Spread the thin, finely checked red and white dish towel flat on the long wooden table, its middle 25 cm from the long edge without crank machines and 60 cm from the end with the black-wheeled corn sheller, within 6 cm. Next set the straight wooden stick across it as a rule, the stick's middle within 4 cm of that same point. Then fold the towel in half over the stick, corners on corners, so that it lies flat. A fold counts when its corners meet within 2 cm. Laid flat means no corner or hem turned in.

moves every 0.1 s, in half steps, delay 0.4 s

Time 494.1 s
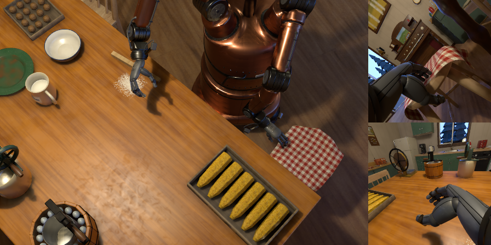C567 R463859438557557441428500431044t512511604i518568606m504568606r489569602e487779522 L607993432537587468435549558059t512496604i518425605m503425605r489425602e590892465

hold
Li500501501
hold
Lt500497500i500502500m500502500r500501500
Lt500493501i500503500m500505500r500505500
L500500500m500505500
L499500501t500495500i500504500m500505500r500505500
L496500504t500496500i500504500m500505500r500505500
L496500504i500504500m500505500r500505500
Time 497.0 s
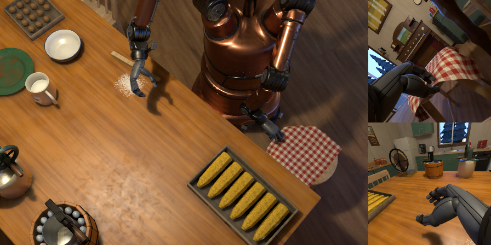C567 R463859438557557441428500431044t512511604i518568606m504568606r489569602e487779522 L603991435537587468435549557014t512473606i518448606m503445606r489450603e587890464

hold
hold
L500508503501500504500
hold
hold
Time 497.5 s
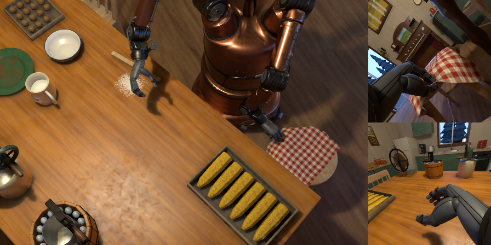C567 R463859438557557441428500431044t512511604i518568606m504568606r489569602e487779522 L603990435538587468435550557005t513467604i517452605m504447606r490450603e587890464

hold
L500506503
L500504503
L498502504r500503499
L497498503
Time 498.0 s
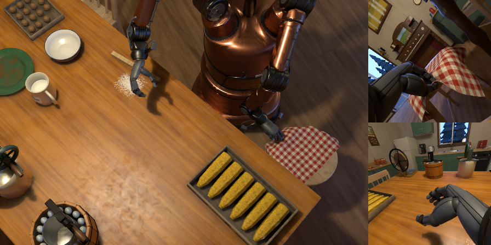C567 R463859438557557441428500431044t512511604i518568606m504568606r489569602e487779522 L603990435537587468435549558004t513467604i517453605m504447606r490450603e588890464

L499494501
L500486500r500502499
L500482500
L500480500
L500484500
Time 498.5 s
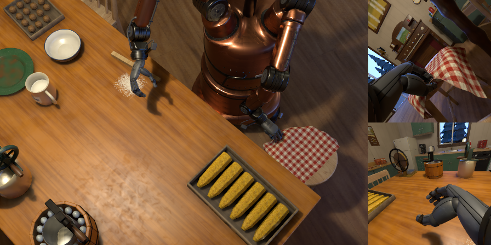C567 R463859438557558441428500431044t512511604i518568606m504568606r489569602e487779522 L603990435536588468434548558000t513465603i517453605m504452604r490453602e588889463

L500488500
hold
hold
hold
hold
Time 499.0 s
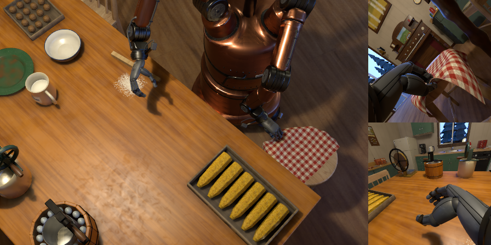C567 R463859438557558441428500431044t512511604i518568606m504568606r489569602e487779522 L603986435536588468434548558000t513465603i517453605m504452604r490454601e588885461

hold
hold
R500494500e500494500 L500492500e500494500
R500480500e500482500 L500480500e500482500
R500466500e500466500 L500466500e500468500
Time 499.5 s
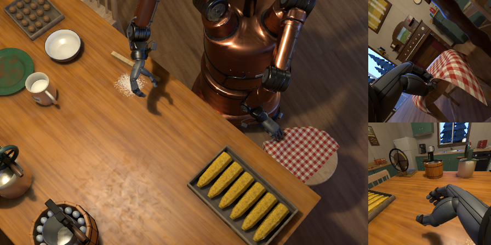C567 R463859438557558441428500431044t512511604i518568606m504568606r489569602e487779522 L603985435536588468434548558000t513465603i517453605m504452604r490454601e588885461

R500456503e501458501 L500456500e500458500
R500446500e507454504 L500448500e500448497
R500452500e504456502 L500452500e500454497
R500458500e500458500 L501458499e500458500
R500458500e500458500 L500458500e500458500
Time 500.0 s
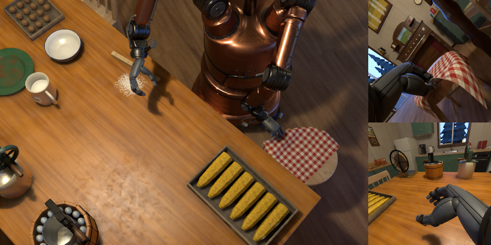C567 R463854438557558441428500431044t512511604i518568606m504568606r489569602e487773523 L603980435536588468434548558000t513465603i517453605m504452604r490454601e588878461

R500458500e500458500 L500456500e500458500
R501458501e500458500 L500458500e500460500
R501460501e500460500 L500460500e499460501
R500458500e500460500 L501460501e499460501
R500458500e499460499 L500460500e500460500
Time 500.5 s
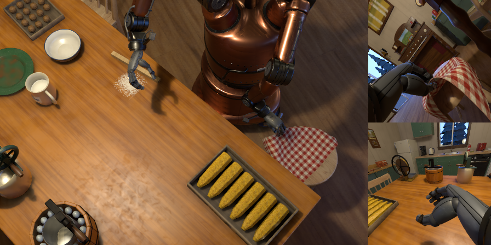C567 R463841438557558441428500431044t512511604i518568606m504568606r489569602e488761523 L602967435536588468434548558000t513465603i517453605m504452604r490454601e588865460

R500460500e499460499 L500460500e501462501
R500466500e494462497 L500466500e500466503
R500478500e492470494 L500478500e500478506
hold
hold
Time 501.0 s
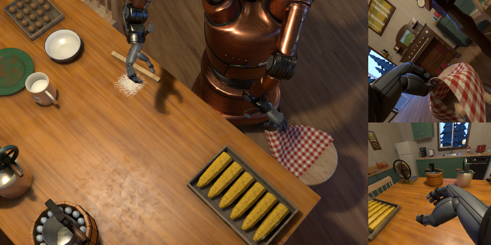C567 R463830438557558441428500431044t512511604i518568606m504568606r489569602e488750523 L603956435536588468434548558000t513465603i517453605m504452604r490454601e588854461

hold
L500496500
hold
hold
hold
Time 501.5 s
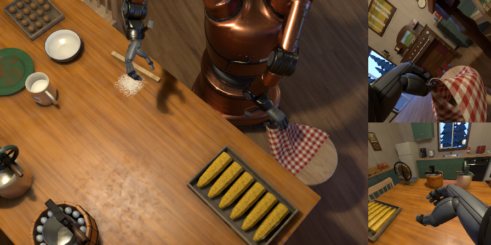C567 R463826438557557441428500431044t512511604i518568606m504568606r489569602e487746522 L603953435536588468434548558000t513465603i517453605m504452604r490454601e588852461

hold
hold
hold
hold
hold
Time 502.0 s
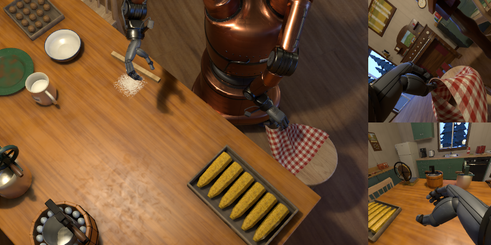C567 R463826438557557441428500431044t512511604i518568606m504568606r489569602e487746522 L603952435536588468434548558000t513465603i517453605m504452604r490454601e588852461

hold
hold
L501486499
L503472494
R500498500 L505452490
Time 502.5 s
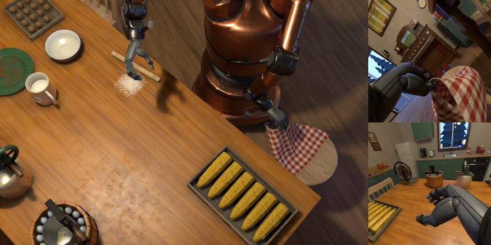C567 R463826438557557441428500431044t512511604i518568606m504568606r489569602e487746522 L603952435536588468434548558000t513465603i517453605m504452604r490454601e588852461

R500498497 L507432487499498499500
R502498496 L508414485
R502498496 L508404482499498499500
R499498496 L509400480500496497500
R499498496 L510400482
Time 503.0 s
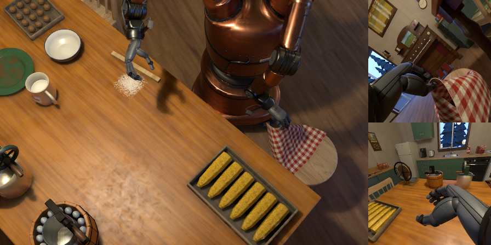C567 R463826437557558441428500431044t512511604i518568606m504568606r489569602e487746522 L604942434536588468434548557000t513465603i517453605m504452604r490454601e588842457

R502498496 L510398482500498500500
R502498496 L509400480500498500500
R502498496 L509398480499496499500
R502500496 L509398480e527408511
R503500494 L506398480e532410517
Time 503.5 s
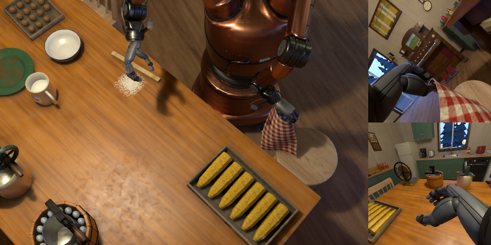C567 R463826436557557441428500431044t512511604i518568606m504568606r489569602e487746522 L606916429538587469433549556000t513465603i517453605m504452604r490454601e592816453

R507498493 L502400479501496499500
R513498490 L495400477
R517498486499498499500 L489400477501496499500
R523498484 L487400477501494499500
R526496484499500499500 L481402477503494500500
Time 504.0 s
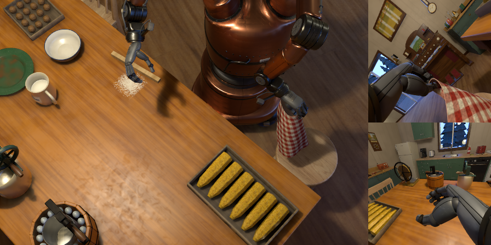C567 R464826434557557441428500431044t512511604i518568606m504568606r489569602e486746521 L608888423539587470432550554000t513465603i517453605m504452604r490454601e599790456

R527496482499500499500 L480402475504496499500
R527498482499498499500 L480400475504496499500
R526498484499498499500 L482400475503494500500
R526498484 L481400474503494500500
R527498482499498499500 L480400475503496500500
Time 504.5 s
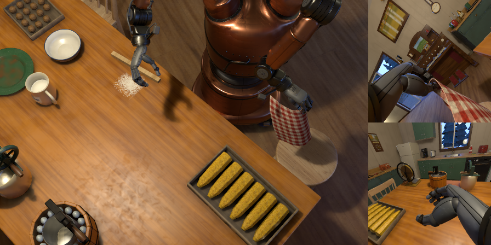C567 R470825430558556441428500430044t512511604i518568606m504568606r489569602e487746520 L604861417541587473430549552000t513465603i517453605m504452604r490454601e603770467

R527498482 L481400477503496500500
R526498481499500499500 L480402475504496499500
R529496481497500497500 L480402475504494499500
R536494483 L477404475503494500500
R546494484499498499500 L473408474503492500500
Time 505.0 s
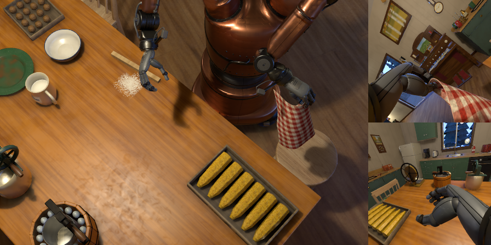C567 R478825425560555441430500429044t512511604i518568606m504568606r489569602e487746519 L598834411542588478428547551000t513465603i517453605m504452604r490454601e605759477

R564492484497498497500 L465416472504490499500
R578490484496498496500 L458422473506490497500
R590488484496498496500 L453426470507488499500
R595486485494498497500 L453428470507486499500
R587488481 L456438473504488499500
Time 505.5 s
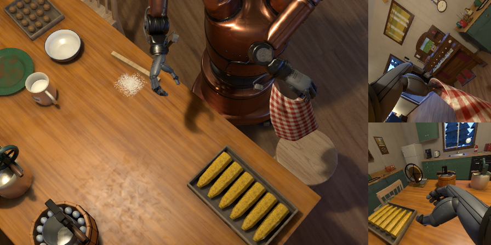C567 R490823420561552441430500428044t512511604i518568606m504568606r489569602e488746517 L591809404543589485424545547000t513465603i517453605m504452604r490454601e601758479

R571492482497500497500 L461448476504490499500
R554494490 L472460482
R535496500 L483474491501496499500
R518496505499500499500 L493484498
hold
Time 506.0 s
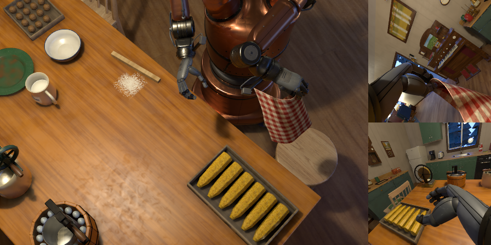C567 R513820416564548439431499427044t512511604i518568606m504568606r489569602e490746514 L579791397545589496420542542000t513465603i517453605m504452604r490454601e583771472

R501498501
hold
hold
hold
hold
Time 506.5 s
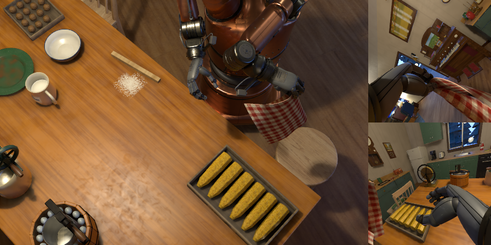C567 R518820416564547439431500427044t512511604i518568606m504568606r489569602e491746513 L577788396546589497419543540000t513465603i517453605m504452604r490454601e576778470

hold
hold
hold
hold
hold
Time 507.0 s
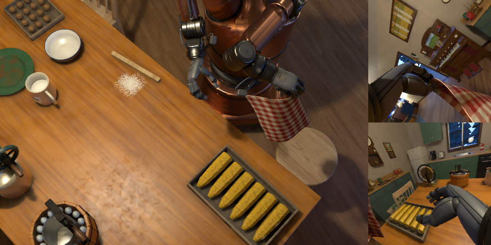C567 R518820416564547439431500427044t512511604i518568606m504568606r489569602e491746513 L577788396546589497419543540000t513465603i517453605m504452604r490454601e576778470

hold
hold
hold
hold
hold
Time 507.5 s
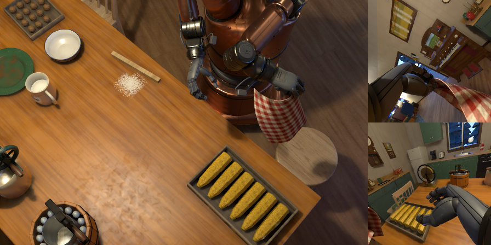C567 R518820416564547439431500427044t512511604i518568606m504568606r489569602e491746513 L577788396545589497419543540000t513465603i517453605m504452604r490454601e576778470

hold
hold
hold
hold
hold
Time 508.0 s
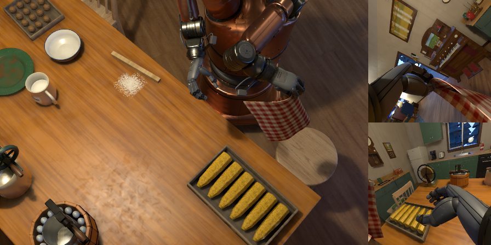C567 R518820416564547439431500427044t512511604i518568606m504568606r489569602e491746513 L577788396545589497419543540000t513465603i517453605m504452604r490454601e576778470

hold
hold
hold
hold
hold
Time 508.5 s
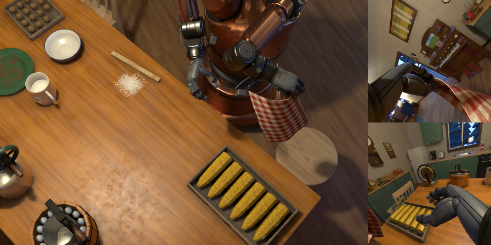C567 R518820416564547439431500427044t512511604i518568606m504568606r489569602e491746513 L577788396545589497419543540000t513465603i517453605m504452604r490454601e576778470

hold
hold
hold
hold
hold
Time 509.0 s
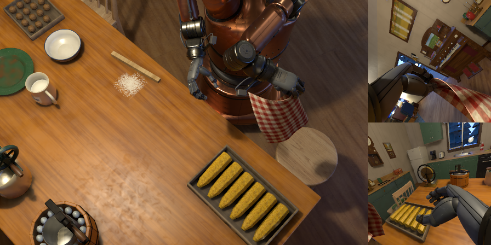C567 R518820416564547439431500427044t512511604i518568606m504568606r489569602e491746513 L577788396545589497419543540000t513465603i517453605m504452604r490454601e576778470

hold
hold
hold
hold
hold
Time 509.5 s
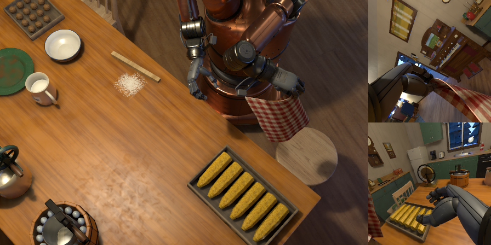C567 R518820416564547439431500427044t512511604i518568606m504568606r489569602e491746513 L577788396545589497419543540000t513465603i517453605m504452604r490454601e576778470

hold
hold
hold
hold
hold
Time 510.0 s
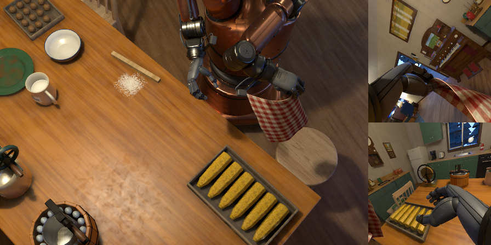C567 R518820416564547439431500427044t512511604i518568606m504568606r489569602e491746513 L577788396545589497419543540000t513465603i517453605m504452604r490454601e576778470

hold
hold
hold
hold
hold
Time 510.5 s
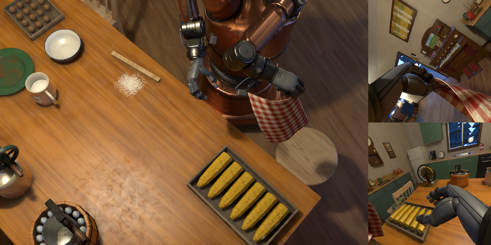C567 R518820416564547439431500427044t512511604i518568606m504568606r489569602e491746513 L577788396545589497419543540000t513465603i517453605m504452604r490454601e576778470

hold
hold
hold
hold
hold
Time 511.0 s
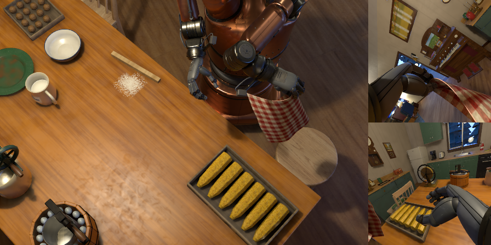C567 R518820416564547439431500427044t512511604i518568606m504568606r489569602e491746513 L577788396545589497419543540000t513465603i517453605m504452604r490454601e576778470

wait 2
R504494493500498500500t500501500i500499500m500499500r500498500
R512486486499498499500
R526474489497498497500
R541464497497496497500
R551456499496494496500
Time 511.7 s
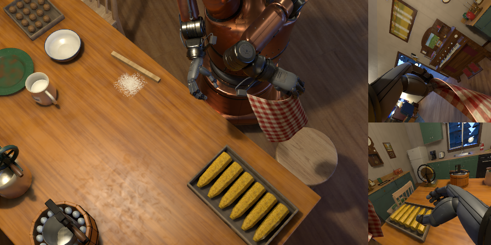C567 R518819416564547439431500427044t512511604i518568606m504568606r489569602e491746513 L577788396545589497419543540000t513465603i517453605m504452604r490454601e576778470

R557452496497494494500
R556456486497496497500
R553464478497498497500
R549476473
R543484470499498499500
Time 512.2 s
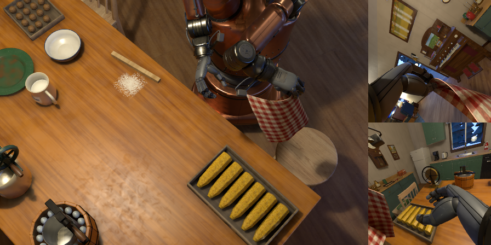C567 R528811414568543441434500425043t512512604i518567606m504567606r490567602e494744515 L577788396545589497419543540000t513465603i517453605m504452604r490454601e576778470

R541490470
R538494470e497512459
R533498474
R523500478
R519498485
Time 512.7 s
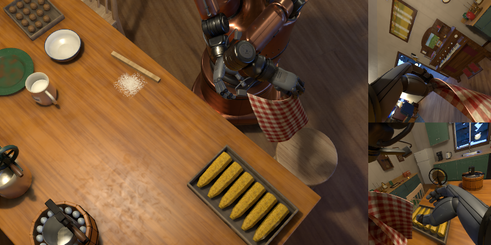C567 R541803407570541441436500423043t512512604i518567606m504567606r490567602e495745509 L577788396545589497419543540000t513465603i517453605m504452604r490454601e576778470

R512500492
R506500497
hold
hold
Rt500505500i500495500m500494500r500495500
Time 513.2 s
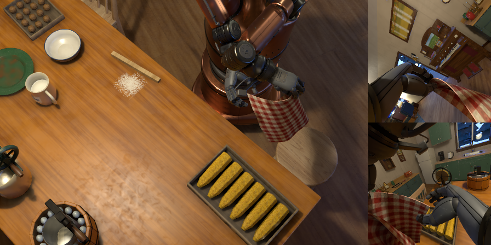C567 R548803401570541441436500423043t512512604i518567606m504567606r490567602e495747501 L577788396545589497419543540000t513465603i517453605m504452604r490454601e576777470

hold
Ri500494500m500494500r500495500
Rt500504500i500494500m500494500r500495500
Rt500504500i500494500m500494500r500495500
Rt500504500i500494500m500494500r500495500
Rt500504500i500494500m500494500r500495500
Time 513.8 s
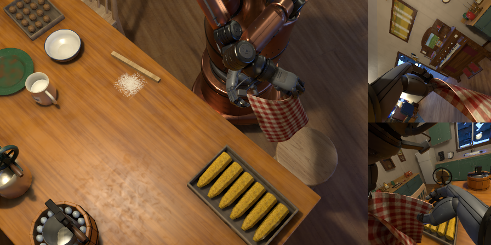C567 R549803401570541441436500423034t512516604i518563606m504562606r490563602e495747501 L577788396545589497419543540000t513465603i517453605m504452604r490454601e576777470

Rt500504500i500494500m500494500r500495500
Rt500504500i500494500m500494500r500495500
Rt500505500i500494500m500494500r500495500
Rt500505500i500493500m500494500r500495500
Rt500505500i500493500m500494500r500495500
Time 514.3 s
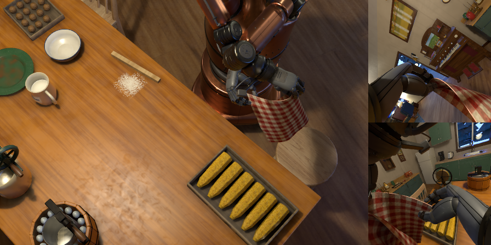C567 R549803401570541441436500423020t513521604i518554606m504553606r490555602e495747501 L577788396545589497419543540000t513465603i517453605m504452604r490454601e576777470

Rt500505500i500494499m500495499r500495500
Rt500505500r500495500
Rt500505500i500495498m500495499r500495500
Rt500505500r500495500
Rt500506500r500495500
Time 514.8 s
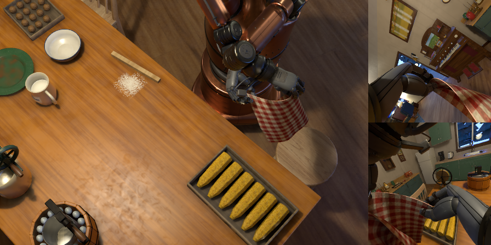C567 R549803401570541441436500423004t513528605i518544606m504544606r489548602e495747501 L577788396545589497419543540000t513465603i517453605m504452604r490454601e576777470

Rt500508499m500498500r500496500
Rt500507498i499499500m500498499
Rt501513496i499495499m500495498
Rt502518493i499491497m501494497
Rt502518493i499491496m501494497
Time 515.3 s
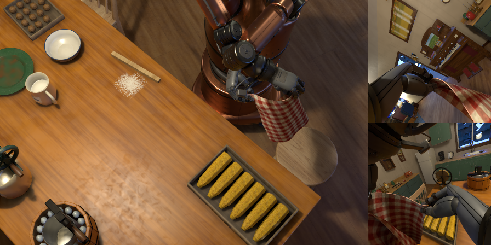C567 R549803401570541441436500423000t512531606i518541605m503540606r489540602e495747501 L577788396545589497419543540000t513465603i517453605m504452604r490454601e576777470

hold
Rt501517494i498491496
Rt501516494
hold
hold
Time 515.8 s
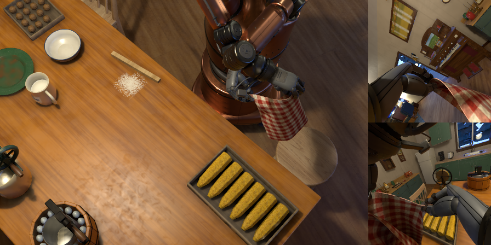C567 R549803401570541441436500423000t513535605i519541605m504539606r489538602e495747501 L577788396545589497419543540000t513465603i517453605m504452604r490454601e576777470

hold
hold
hold
hold
R501498501 L501498501499502501500
